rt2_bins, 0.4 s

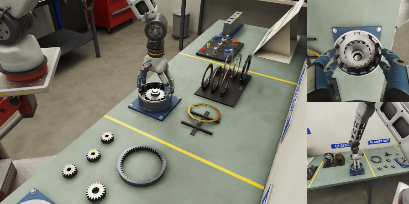R 709 -125 962, -2 0 -100, -75 66 2, 114, tips 19 -65 147, 18 65 147, -18 65 147, -18 -65 147. Base. Camera 586 -927 1524, 11 78 -62, 99 -15 -1

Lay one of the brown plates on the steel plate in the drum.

0 129 129 137 119 127 135 21 128 127 128 128 128 128 128 130 128 128 128 128 128 128 128
